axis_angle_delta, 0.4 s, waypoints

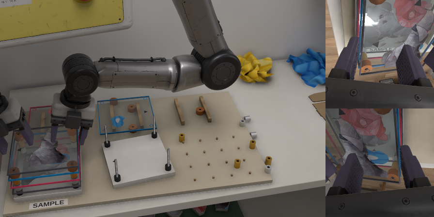R 50 -10 935, 4 27 -96, -16 -95 -28, 56. L 69 109 934, -5 -28 -96, -16 -95 28, 56. Base. Camera -801 46 1628, 76 -26 -60, -33 -94 0

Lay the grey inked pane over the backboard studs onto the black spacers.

right position: 0.1 0.5 -1.8; rotation: -0.77 0.04 0.64 0.1
left position: 0.0 -0.5 -1.9
base: 0.0 0.0 0.0
